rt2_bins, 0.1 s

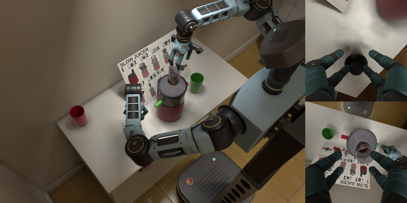R 435 51 422, 1 1 -100, -24 97 1, 56, tips 19 -36 131, 19 36 131, -19 36 131, -19 -36 131. L 475 285 138, 0 0 -100, -87 -49 0, 50, tips 18 33 131, 19 -33 131, -19 -19 131, -19 20 131. Base. Camera -80 660 1337, 40 -35 -85, -65 -76 1

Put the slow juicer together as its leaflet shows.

0 127 108 126 128 128 128 127 128 128 128 128 128 128 128 128 128 128 128 128 128 126 148 128 128 128 143 128 128 128 128 128 128 128 128 128 128 128 128 128 128 128
